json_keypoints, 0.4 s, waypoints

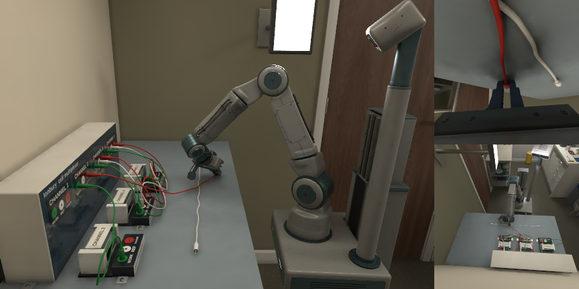R 393 -216 20, -36 -61 -70, 87 -50 -1, 11. Base. Camera 344 945 530, 4 -95 -32, -100 -5 2
{"arm": {"points": [436.3, -142.2, 104.1, 379.8, -208.1, 19.8, 406.5, -223.5, 19.5]}, "base": [0.0, 0.0, 0.000]}

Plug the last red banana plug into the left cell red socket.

{"arm": {"points": [445.4, -124.2, 165.6, 393.0, -185.4, 76.0, 410.2, -196.6, 75.9]}, "base": [0.2, 0.0, 0.000]}
